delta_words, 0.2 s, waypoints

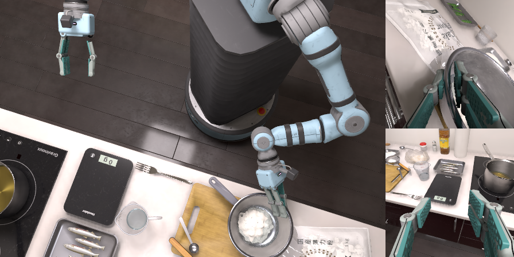R -314 915 394, -6 50 -86, -100 0 7, 60. L 270 1102 22, 30 45 -84, -69 -51 -52, 13. Camera 1189, 0 97 24, 100 0 0

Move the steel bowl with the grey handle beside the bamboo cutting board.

R away 1 L down 3 away 1 tipaway 0 open 34
